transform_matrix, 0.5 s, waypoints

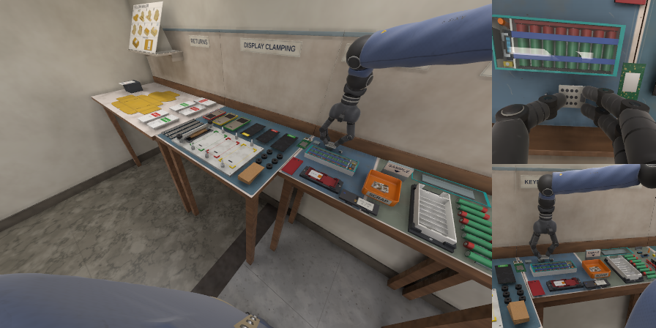R 886 50 57, 1 2 -100, 12 99 2, 23, tips 0 -23 176, 15 22 178, -15 22 178. Camera 129 44 470, 64 41 -65, 53 -85 0
matrix: -0.992 0.123 0.008 0.886 0.123 0.992 0.022 0.050 -0.005 0.023 -1.000 0.057; gripper: 0.023; thumb: 0.000 -0.023 0.176; index: 0.015 0.022 0.178; middle: -0.015 0.022 0.178

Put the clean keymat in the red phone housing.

matrix: -0.992 0.123 0.001 0.721 0.123 0.992 0.026 0.018 0.002 0.026 -1.000 0.063; gripper: 0.008; thumb: 0.000 -0.013 0.172; index: 0.015 0.013 0.175; middle: -0.015 0.013 0.175
